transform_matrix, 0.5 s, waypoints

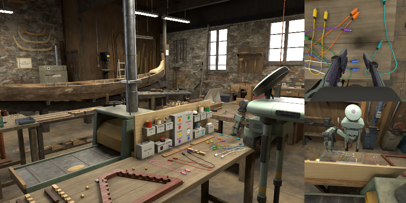R 514 -326 116, 22 4 -97, -5 -100 -6, 45. Base. Camera -392 1554 698, 71 -68 -16, -70 -72 -2
matrix: 0.974 -0.047 0.221 0.514 -0.058 -0.997 0.044 -0.326 0.218 -0.056 -0.974 0.116; gripper: 0.045
base: 0.000 0.000 0.000

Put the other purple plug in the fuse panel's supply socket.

matrix: 0.649 -0.740 0.175 0.572 -0.727 -0.671 -0.144 -0.297 0.224 -0.034 -0.974 0.107
